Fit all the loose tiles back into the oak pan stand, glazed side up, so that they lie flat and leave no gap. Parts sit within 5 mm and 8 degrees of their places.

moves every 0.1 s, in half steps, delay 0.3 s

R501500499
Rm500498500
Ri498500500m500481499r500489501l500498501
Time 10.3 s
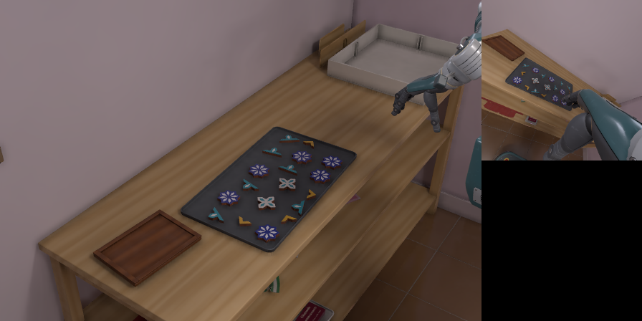C535 R609711592500600500430500572096t515488623i521606624m504606625r487607622l472604602e670665645

Ri496500500m500456485r500458494l502476507
Ri495500500m502444462r502436467l506446496
Rm502457456r503448447l507438468
Ri498500500m502481468r502475456l504461454
Rl502488462
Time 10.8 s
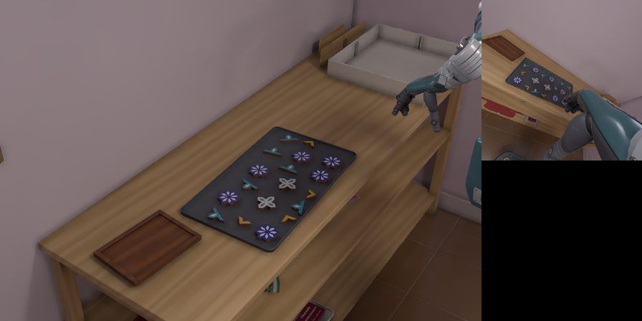C535 R609711592500600500430500572081t515488623i518606624m504563610r488564615l474579609e670665645

Rm500499494
Rm500500495r500501495l501500494
Rl500500498 B501502500
B503507501
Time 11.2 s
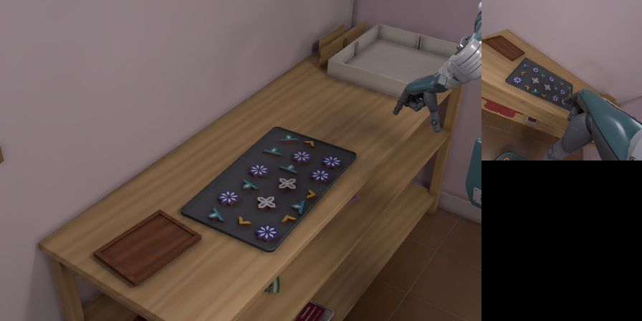C535 R609711592500600500430500572071t515488623i516605624m506544578r490539571l479539562e670665645

B505515503
B508523505
B510530506
B513536507
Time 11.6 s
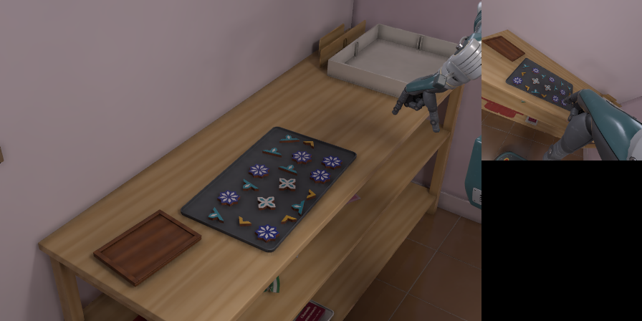C535 R608711591499600500430500571072t515488623i516605624m506544574r490540567l478539560e669665644

R500500497 B515542508
B517547509
B518552510
B519556510
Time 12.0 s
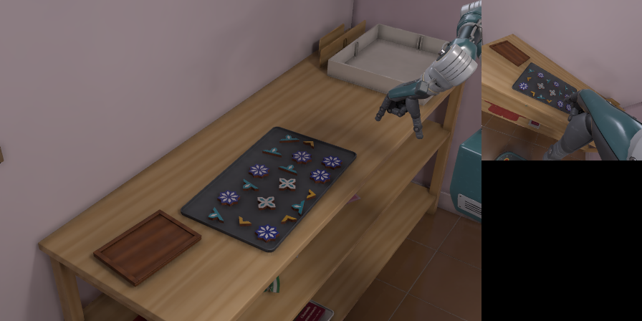C535 R592711582500600500428500570072t515488623i516605624m506544574r490540567l478539560e651665636

B520559511
B521562512
B522563512
B522563512
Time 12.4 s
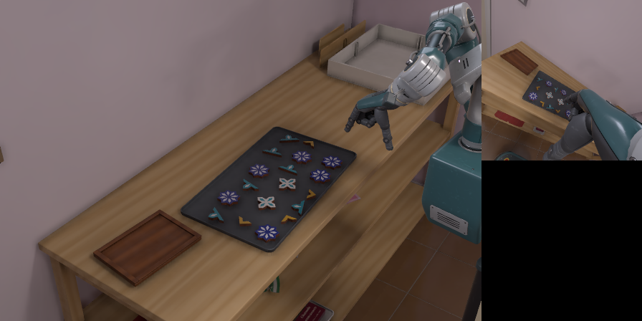C535 R570711568500600500426500568072t515488623i516605624m506544574r490540567l478539560e627665624

B522563512
B521562512
B520560511
B520557511
